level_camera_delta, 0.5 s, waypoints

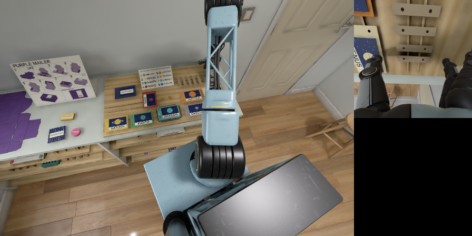R 244 881 875, 0 100 0, -20 0 98, 152, tips 0 -93 176, 30 124 157, 0 90 178, -30 124 157. Camera 940, 0 87 49, 100 0 0

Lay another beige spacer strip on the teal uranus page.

R508502510501501500500t500500500i500500500m500499500r500500500
